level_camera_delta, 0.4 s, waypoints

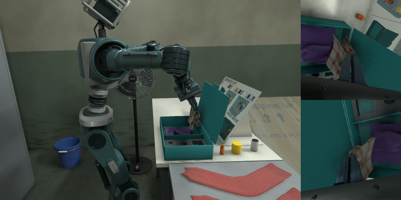R 221 326 941, 41 91 2, -91 41 -1, 2. L 219 324 1039, 40 90 -19, 91 -41 0, 4. Base. Camera 1309, -1 28 96, 100 3 0

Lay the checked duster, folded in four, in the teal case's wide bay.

R508532501501500494501 L507533500500499494501 B500500500
